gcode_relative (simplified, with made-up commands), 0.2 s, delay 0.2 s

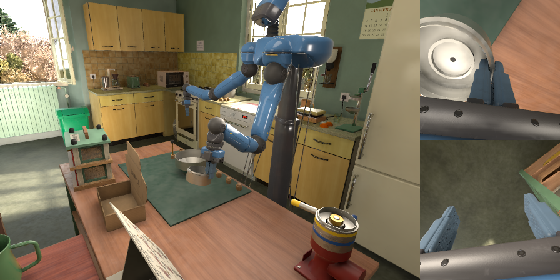R 469 -698 954, 0 0 -100, 0 100 0, 94. L 434 451 946, 14 13 -98, -74 68 -1, 8. Base. Camera 576 1397 1453, -14 -93 -34, -99 14 2

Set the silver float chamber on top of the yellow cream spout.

T2 G91 G1 X-31.2 Y35.4 Z16.0 A2.5 B-1.1 C2.5 S0.0
